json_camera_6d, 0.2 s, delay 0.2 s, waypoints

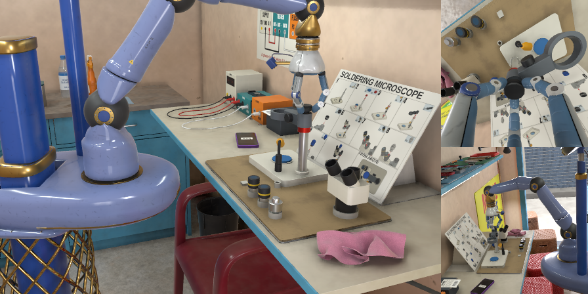R 222 -105 1213, 2 95 31, 60 -26 76, 29, tips 0 -23 145, 19 12 146, -20 11 146. Base. Camera 507, -1 -95 -32
{"arm": {"position": [0.222, -0.105, 1.213], "rotation": [-0.800, -0.170, 0.575, 0.600, -0.256, 0.758], "gripper": 0.029, "thumb": [0.000, -0.023, 0.145], "index": [0.019, 0.012, 0.146], "middle": [-0.020, 0.011, 0.146]}, "base": [0.000, 0.000, 0.000]}

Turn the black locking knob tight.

{"arm": {"position": [0.222, -0.106, 1.213], "rotation": [-0.011, -0.310, 0.951, 1.000, -0.027, 0.003], "gripper": 0.015, "thumb": [0.000, -0.013, 0.141], "index": [0.005, 0.004, 0.139], "middle": [-0.004, 0.001, 0.138]}, "base": [0.000, -0.001, 0.000]}
